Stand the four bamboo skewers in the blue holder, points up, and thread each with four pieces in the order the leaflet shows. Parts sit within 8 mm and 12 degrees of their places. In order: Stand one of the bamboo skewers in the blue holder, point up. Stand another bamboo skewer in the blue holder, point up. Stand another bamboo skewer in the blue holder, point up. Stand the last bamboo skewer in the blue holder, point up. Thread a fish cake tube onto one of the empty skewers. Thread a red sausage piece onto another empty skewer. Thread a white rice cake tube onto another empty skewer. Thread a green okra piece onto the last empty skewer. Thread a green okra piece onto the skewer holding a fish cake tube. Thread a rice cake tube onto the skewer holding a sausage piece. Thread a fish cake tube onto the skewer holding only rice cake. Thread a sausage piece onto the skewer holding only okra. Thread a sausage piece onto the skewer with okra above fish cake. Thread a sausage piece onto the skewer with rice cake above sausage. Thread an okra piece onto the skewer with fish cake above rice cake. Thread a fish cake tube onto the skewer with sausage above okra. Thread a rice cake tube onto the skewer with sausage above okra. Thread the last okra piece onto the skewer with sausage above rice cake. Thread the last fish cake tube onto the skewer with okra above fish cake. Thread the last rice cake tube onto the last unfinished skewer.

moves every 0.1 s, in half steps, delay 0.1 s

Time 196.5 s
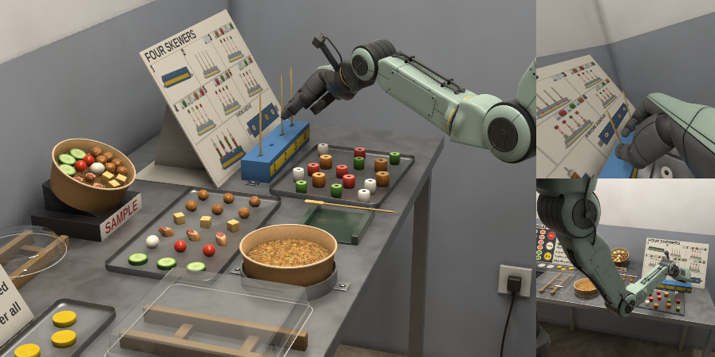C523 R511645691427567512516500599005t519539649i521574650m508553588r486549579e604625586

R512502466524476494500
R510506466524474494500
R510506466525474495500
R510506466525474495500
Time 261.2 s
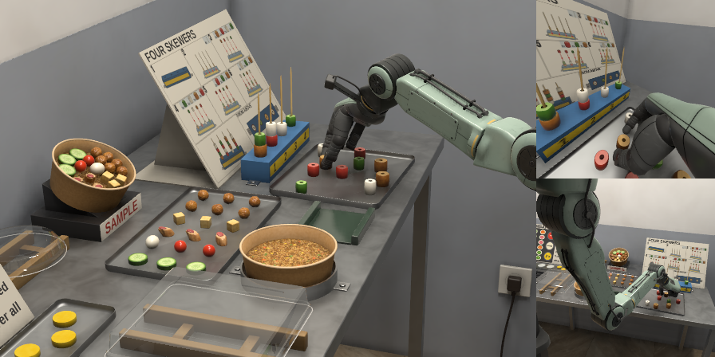C523 R528664671458591502504500600018t520530648i521583650m508552589r487549580e610630575

hold
R500502500i500499500
Rt500504500i500496500
R500502500
Ri500495500
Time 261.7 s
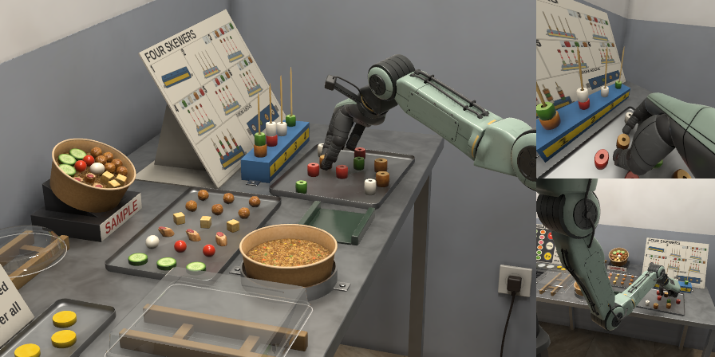C523 R528665670458591502504500600015t520532648i521581650m508552589r487549580e610630575

Rt499503500i500495500
R500496500i500495500
R500474500t500499500i500499500
R497450503t501505499i501494498m500500499r500500499
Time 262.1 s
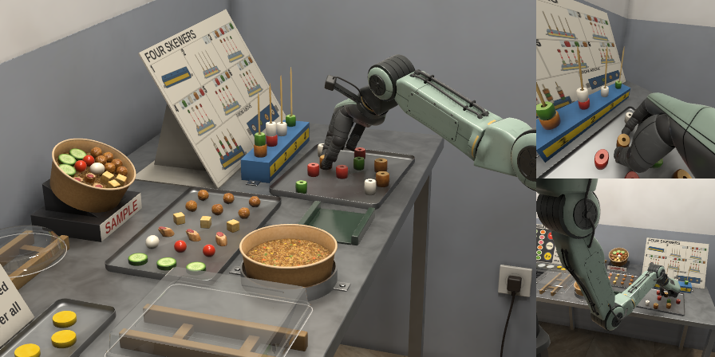C523 R528664670458591502504500600012t519534649i521577650m508552589r487549580e610630575

R494428511500504500500t502511497i502489496m500500496r500500496
R489412519500510500500t502515496i502487496
R479408532498514499500m500500496r500500496
R473410542498520499500i502488497m500500496r500500497
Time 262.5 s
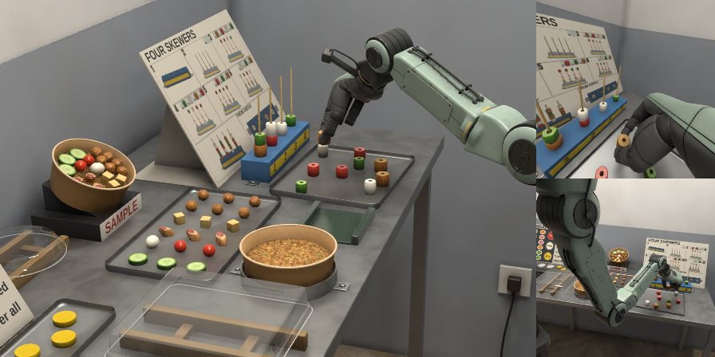C523 R525644675458591505511500599009t520535648i521575649m508552585r487549575e603626582

R469416550500522500500m500500496r500500497
R465420552500524500500m500500496r500501497
R462426549500522500500m500500496r500501497
R460434545500518500500t501512497i501489496m500500496r500501497
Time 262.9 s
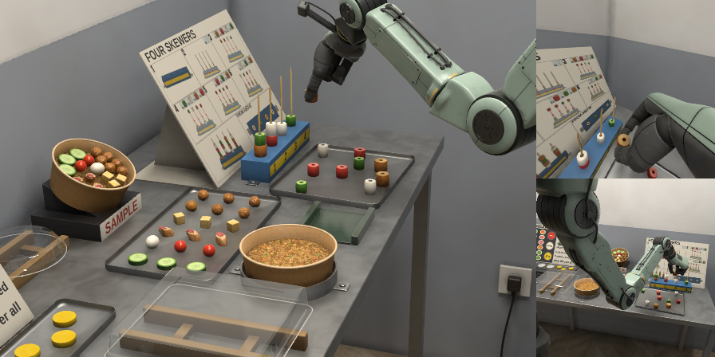C523 R519628685459590511526500596009t520536648i522575650m508553580r487549572e589615594

R466460532501512498500t501513497i501487496r500501497
R473480520501506498500m500501498r500501497
R484492510m500501498r500501498
R491494505t501509498i501492498r500501499
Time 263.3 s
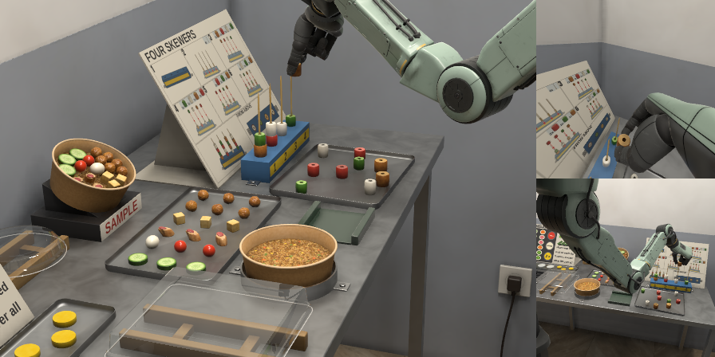C523 R512621692460591514534500594009t520536648i521575650m508553577r487551568e582607599

R496498502502502501500t501505499i501496499m500501499
hold
R500500500500500500500m500500501
Rt501505499
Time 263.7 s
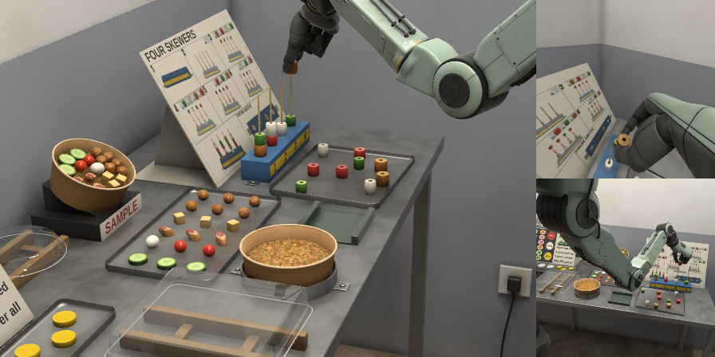C523 R511620692460591515535500594011t520535648i521576650m508554575r487551568e582607599

hold
R500500500
Rt501506499i501494499r500500501
hold
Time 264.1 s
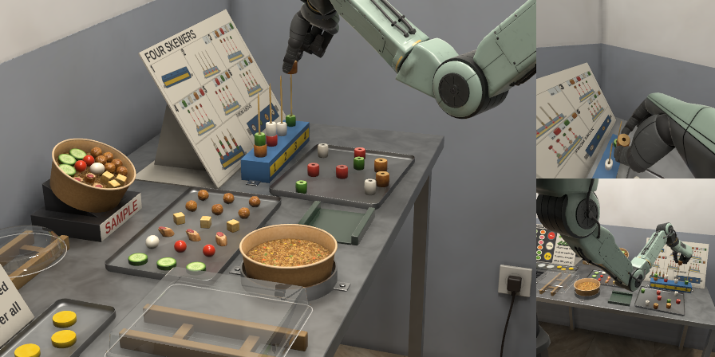C523 R511620692460591514534500594011t520535648i521576650m508554576r487551568e582607599

R497500500
R484500507
R471502513
R477508509
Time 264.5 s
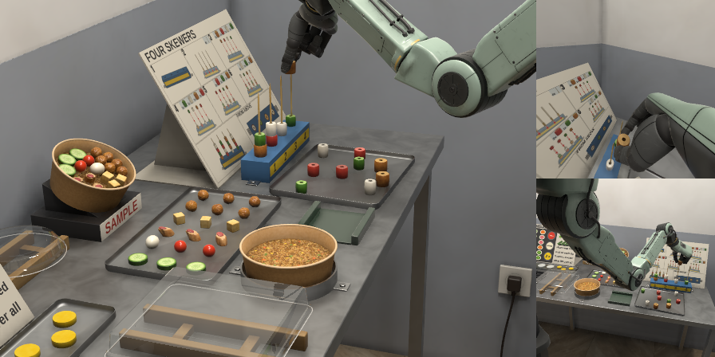C523 R507621694460591514534500594011t520535648i521576650m508554576r487551568e580605600

R488514505t500507499i500492498
R496526502r500500499
R500540500t501508498i501491498
R500564500t501509498m500500499
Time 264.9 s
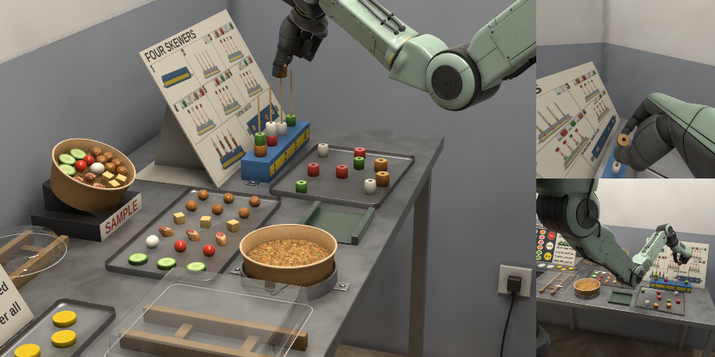C523 R506625694460591514534500594011t520535649i521576650m508554576r487551568e580605600

R500578500
R501580498
R501572498t501511497i501489497
R501552498t501512496i501487496
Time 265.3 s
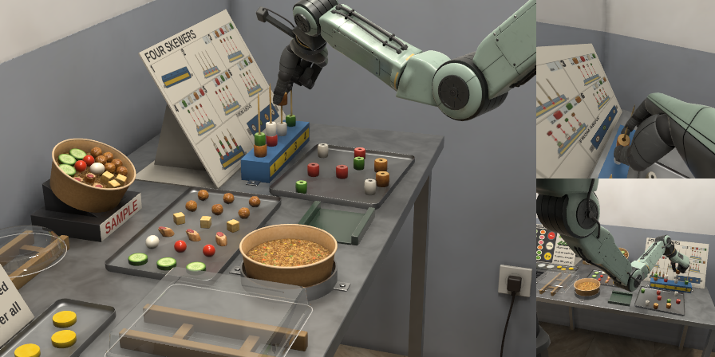C523 R506644694460591514534500594010t520536649i521575650m508554575r487551568e582609597

R501534498t501514496i502486496
Rt501512497i502488496
R500504500t501507499i501492498
Rt501506499i501493498
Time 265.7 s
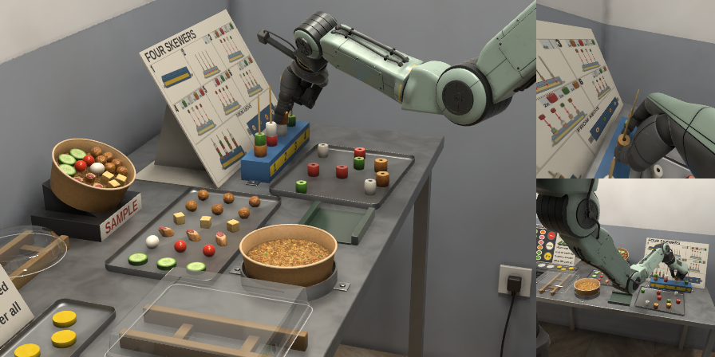C523 R506648694460591514534500594010t520536648i521575650m508554575r487551568e583609597

R500498500m500500501
hold
Rr500500501
R500500500t500504499i500497499
R500502500t499500500i500499500m500500499r500500499
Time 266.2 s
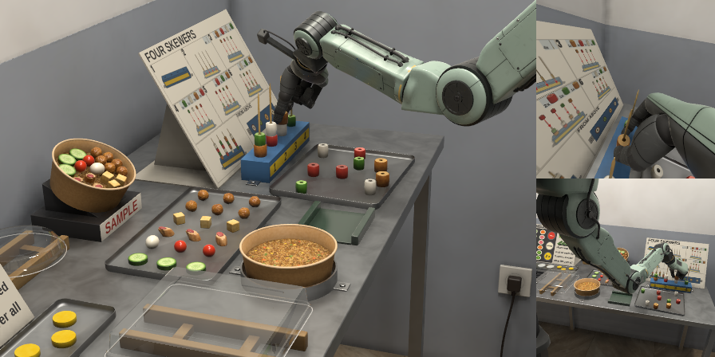C523 R506648694460591514534500594011t520535649i521576650m508554576r487551568e583609596

Rt500499500i500501500r500500499
Rt500499500
Rt500499500i500501500
Rt500499500i500501500
Rt500496500i499503500
Rt500497500
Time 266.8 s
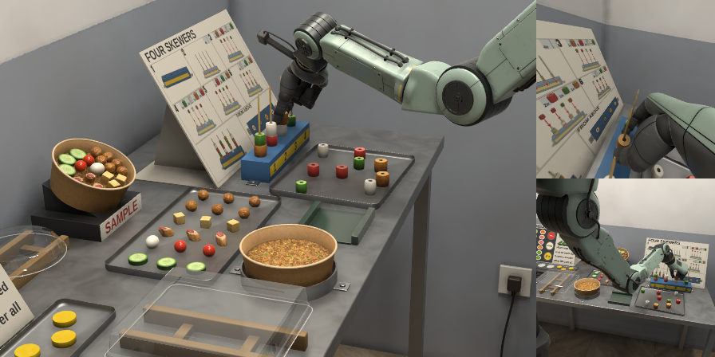C523 R506649694460591514534500594016t520531649i520579650m508554575r487551567e583609596

R508492496t500499500i500503500m500499505r500499504
R526478490500498500500m500498508r500497507
R543478486500490500500i500501500m499499510r500497508
R554494482500478500500m499500507r500499507
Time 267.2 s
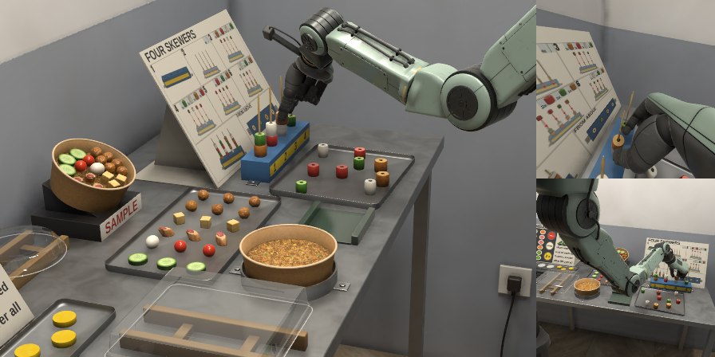C523 R511645692460591513531500595017t520531649i520581650m508552583r487548574e587613594

R559508482500470500500t499500500m500501505r500500505
R557518485499466502500m500500503
R551522485497466500500m500500503r500500502
R551522485500466500500
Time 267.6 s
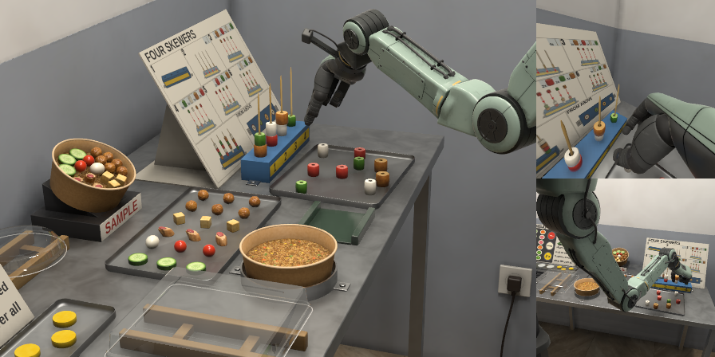C523 R523648688458591503507500600017t519531649i520581650m508552588r487548579e600621590

R551522485500466500500
R551522485499466502500
R551520485499466502500
R551520485500466500500
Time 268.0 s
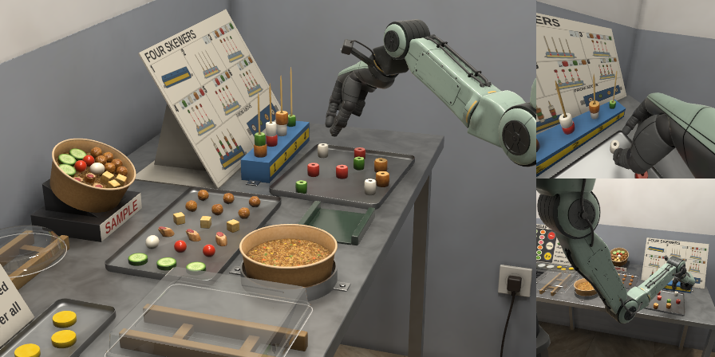C523 R535653684458591492481500598017t519531649i520581650m508552589r487548580e610626588

R548522486498466499500
R547520487498468499500
R540518489500474500500
R528512492499482502500
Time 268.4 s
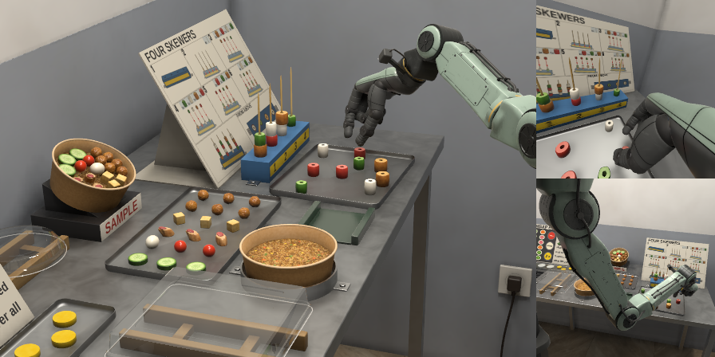C523 R545657681462591483458500591017t519531649i520581650m508552589r487548580e616627588

R515506494497490500500
R507502498500496500500
R501500498500498500500
R500500500
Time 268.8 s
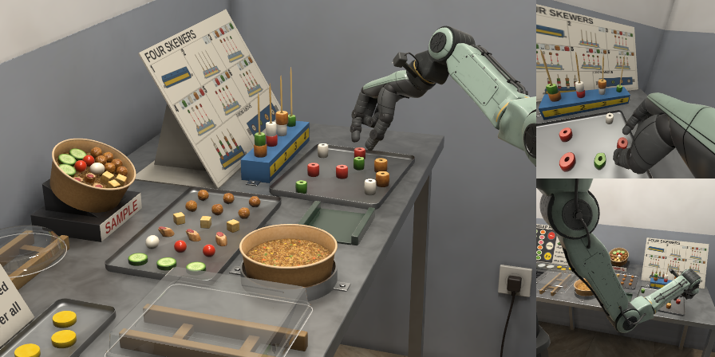C523 R547658680462591480453500588017t519531649i520581650m508552589r487548580e617627588

hold
hold
hold
R495512509
R490524518
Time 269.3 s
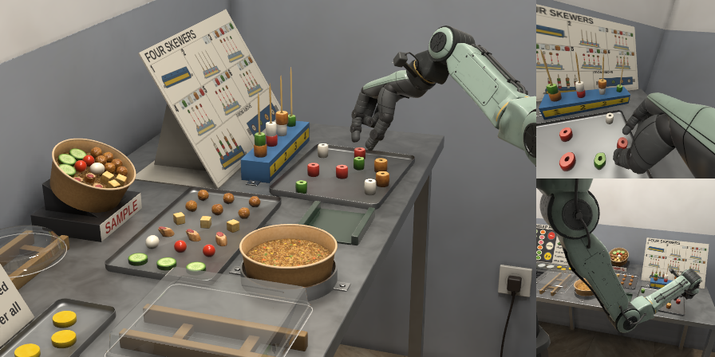C523 R547658680462591480453500588017t519531649i520581650m508552589r487548580e617627589

R491530514
R496530505
R500516500
R501504498
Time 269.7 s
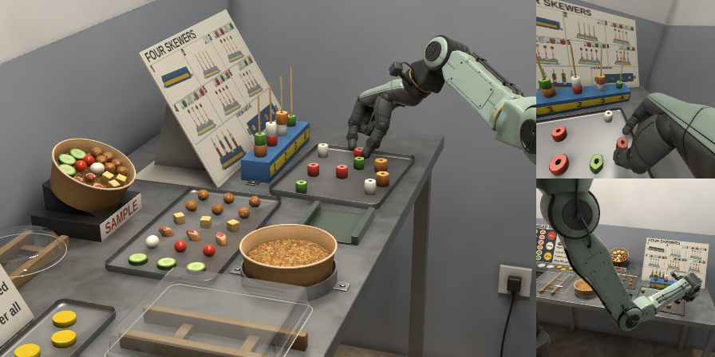C523 R546665683463590480453501588017t519531649i520581650m508552589r487548580e616626590

hold
hold
R500502500t500502500i500497500
R500502500t500506500i500494500
hold
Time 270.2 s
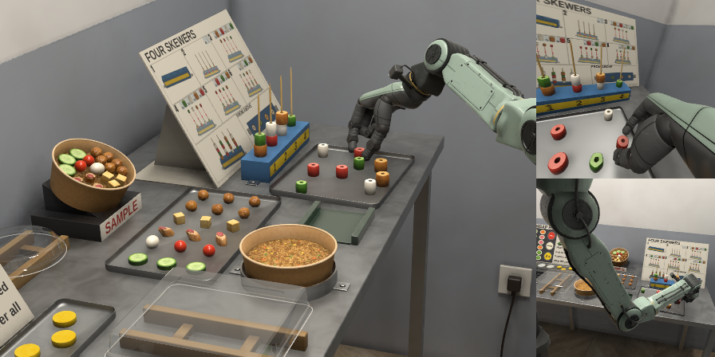C523 R546665683462591480453500588015t519532649i520580650m508552589r487548580e616626590

Rt500505500i501494500
Rt500505500i501494500
R500496500t500505498i501494498m500500499r500500499
R500474500t501511496i502489496m500500497r500500497
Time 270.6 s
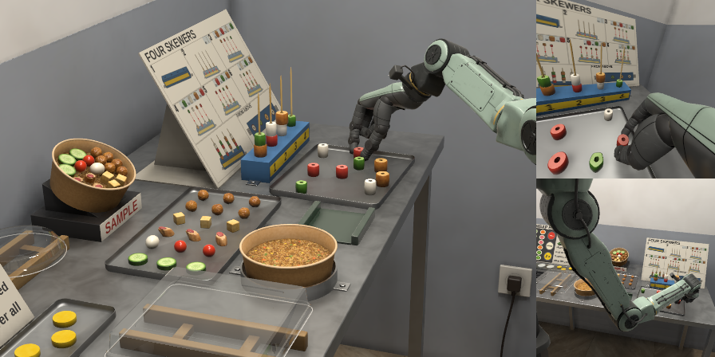C523 R546665683462591480453500588008t520536649i521575651m508552589r487548580e616626590

R497448503500502500500t501515495i502485495m500500496r500500496
R487424513500510500500m500500496
R476412522500518500500m500500496r500500497
R468418533498526499500m500500496r500500497
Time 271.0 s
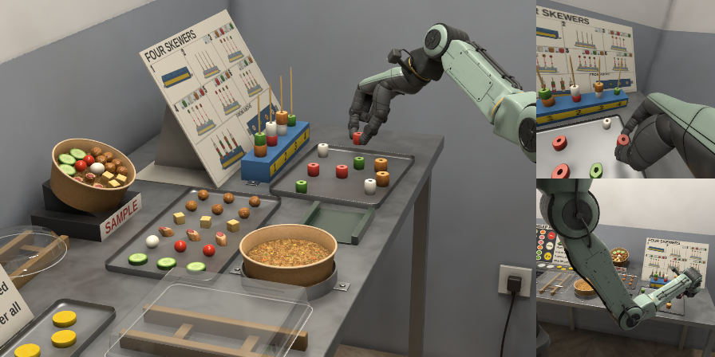C523 R543649685461590483460500592007t520537648i521573650m508552584r487548575e614624593

R460428542498532499500t501515496m500500496r500500497
R455438545500536500500m500500496r500501497
R453442544501536498500
R454444543501536498500m500500496r500501497
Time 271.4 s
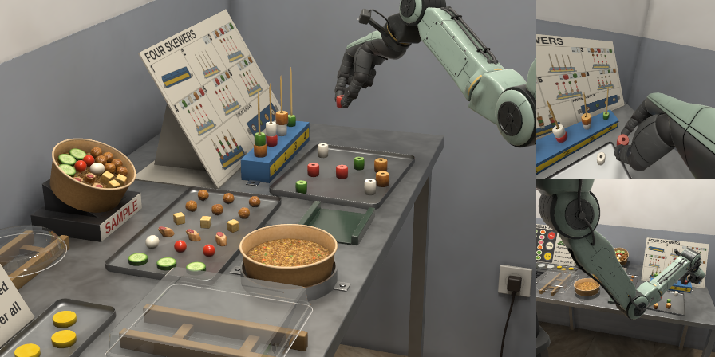C523 R533635696458591493486501599007t520537648i521573650m508552580r487549571e604617600

R453444544502536501500
R449446546502534501500m500501497r500501497
R447452542501532498500
R454470527501522498500
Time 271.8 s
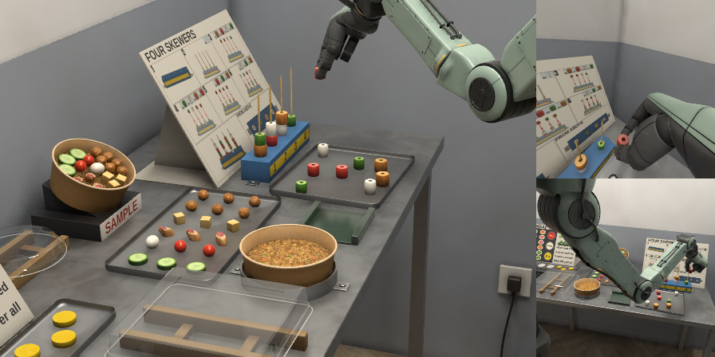C523 R524624705457590503509501600007t520538648i521574650m508553576r487550568e592607608

R467486514501510498500m500501500r500501499
R481494507
R489496504500502500500
R496498502
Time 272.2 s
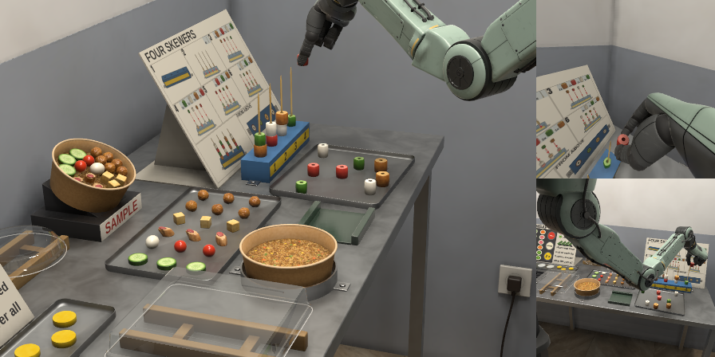C523 R517621708458591507517501599007t520538648i521574650m508554576r487551567e587602610

R497498500
hold
hold
hold
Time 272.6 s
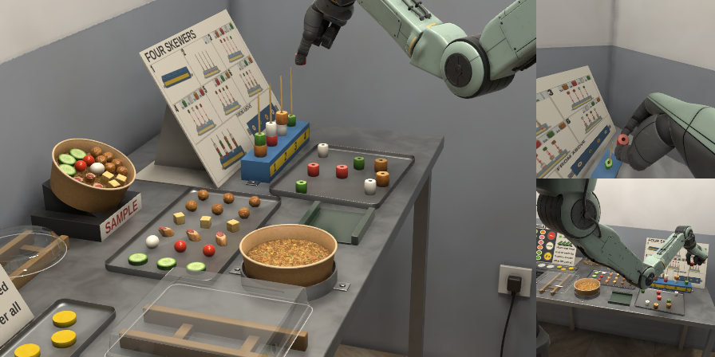C523 R517621708458591507518501598007t520538648i521574650m508554576r487551567e587602610

R483502504
R468504504
R472508503
R485514503
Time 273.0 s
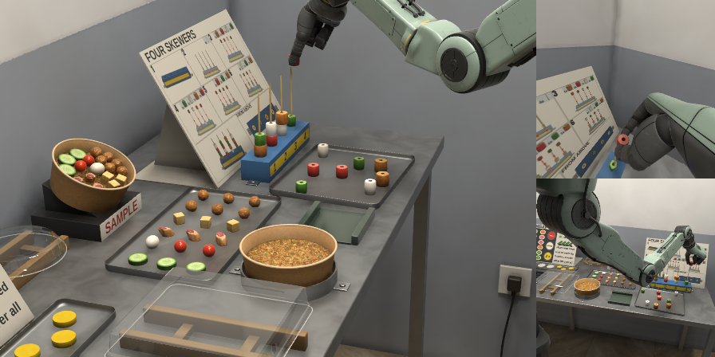C523 R512622709459591507517501598007t520538648i521574650m508554576r487551567e584599610

R494526501
R500542500
R503566500
R503580500
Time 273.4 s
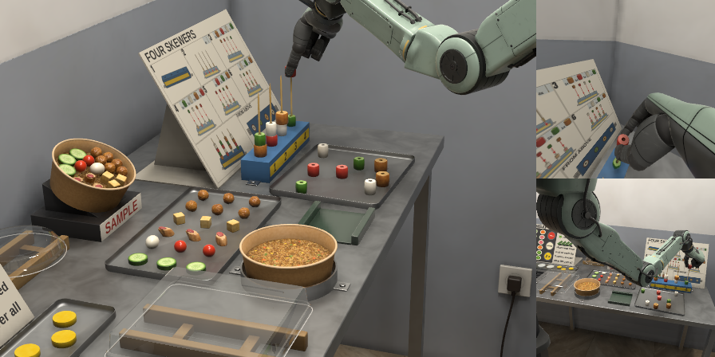C523 R511634709459591506517501598007t520538648i521574650m508554576r487551567e585601609

R501584498
R501574498
R501554498
R501534498
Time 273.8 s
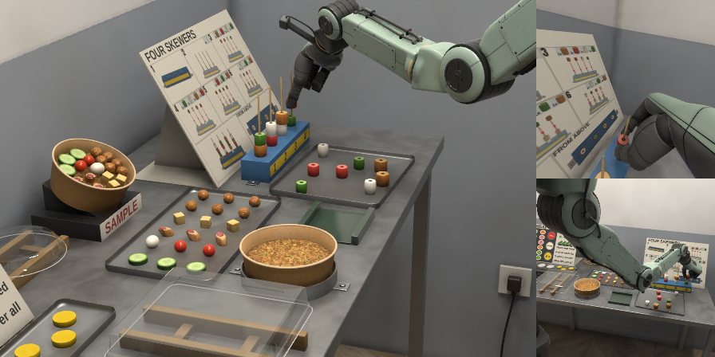C523 R511648709458591507517501598007t520538648i521574650m508554576r487551567e587604607

R500516500
hold
hold
Rt501511497i502490497
R500502500t500504499i500496499
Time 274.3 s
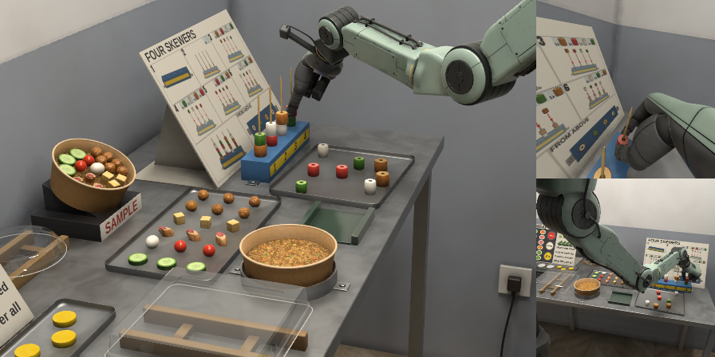C523 R511650709458591507518501598007t520537648i521574650m508554576r487551567e587604607

Rt500499500i500501500
hold
Rt500499500
Ri500501500
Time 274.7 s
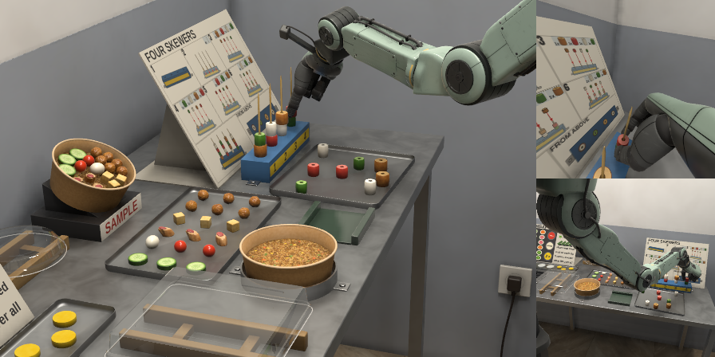C523 R511650709458591507518501598011t520535649i521576650m508554576r487551567e587604607

Rt500497500i499503500
R504496498t500496500i499505500
R519484493m500500501r500500501
R532476483t500499500m500501504r500498506
R539486457500498500500m500498508r500497508
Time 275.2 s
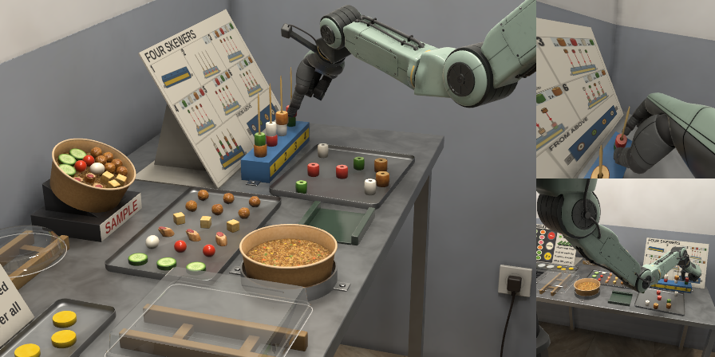C523 R515647707458591507518500598017t519532649i520581650m508554577r487551569e590608605

R539502428500494500500m500496507r500497508
R535516414500492500500m500499507r500499506
R531522409500492500500m500501506r500500504
R530526408500492500500
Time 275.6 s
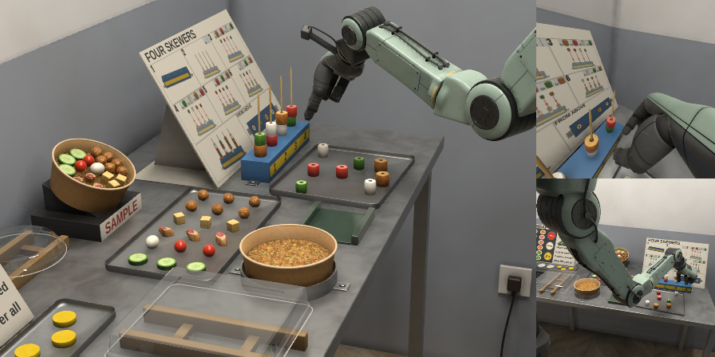C523 R523649690458591506513500599016t519532649i520581650m508552587r487548578e599621590

R530526408498492499500
R531524406497492500500r500500501
R530524408497492500500
R529524412498494499500
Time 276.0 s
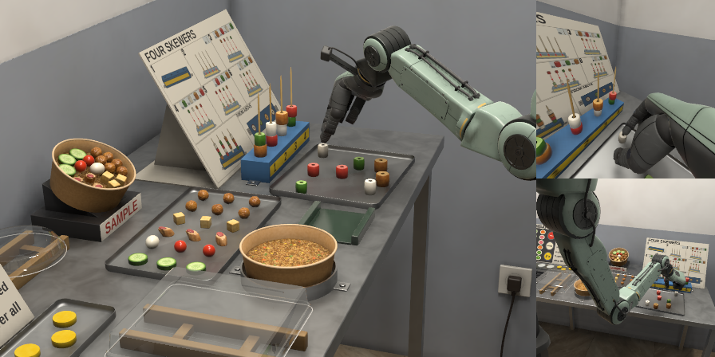C523 R529654672458591504508500600016t519532649i520581650m508553589r487548579e610630574

R524522421500494500500
R517516442499494502500
R511510465497496500500
R506506484
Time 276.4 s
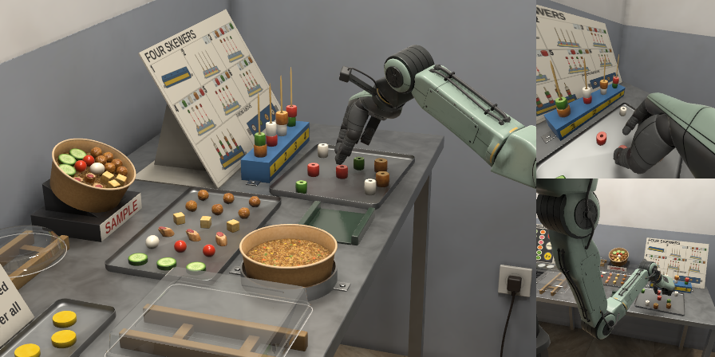C523 R534658656458591502504500600016t519532649i520581650m508553589r487548580e618634564

R502504491
hold
hold
hold
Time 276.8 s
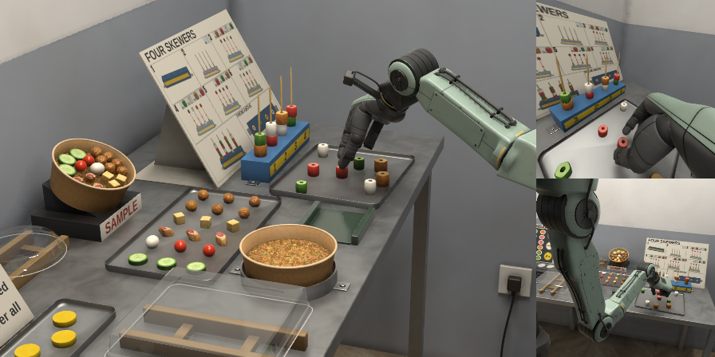C523 R535658655458591501504500600016t519532649i520581650m508553589r487548580e618634564

R500502503
R501512511
R502524517
R500530513
